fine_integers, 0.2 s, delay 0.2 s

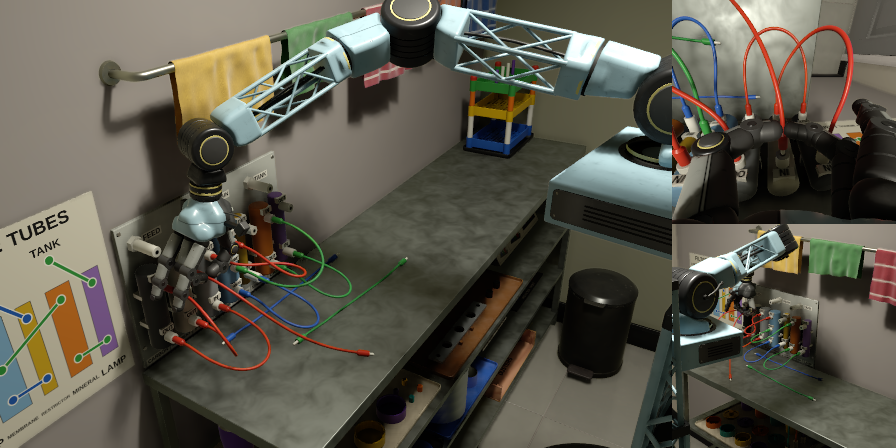R 682 606 218, 4 13 -99, -12 98 13, 0, tips 0 -14 158, 30 97 175, 0 10 161, -30 98 175. Base. Camera -221 1161 867, 62 -64 -46, -73 -68 -4
68235,60623,21832,-1831,30839,2013,30,0,-1396,15818,3034,9715,17509,0,963,16086,-3034,9791,17520,0,0,0

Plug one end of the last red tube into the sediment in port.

69202,60821,21591,-1837,29909,1883,0,0,-1055,15662,3034,9683,17552,0,319,15732,-3034,9685,17545,0,0,-1
